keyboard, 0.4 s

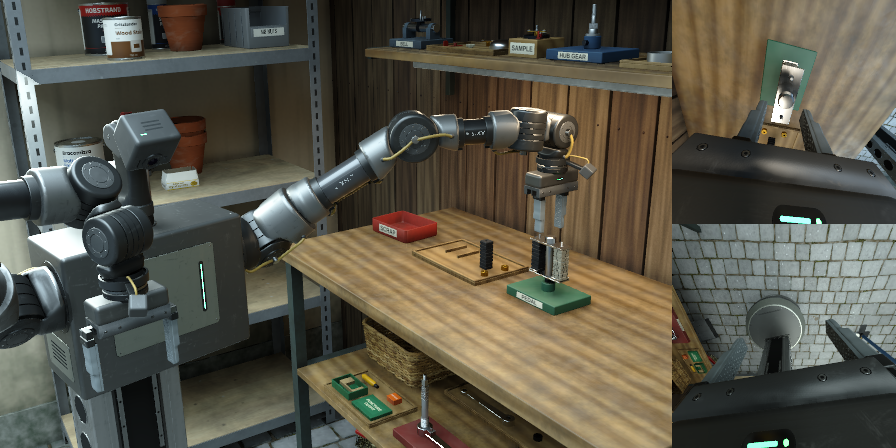R -317 524 973, 0 100 0, -76 0 -65, 110. L 447 503 1521, 0 100 0, -88 0 -48, 47. Base. Camera 679, -1 30 95, 100 4 0

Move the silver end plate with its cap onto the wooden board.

L> d2 s6
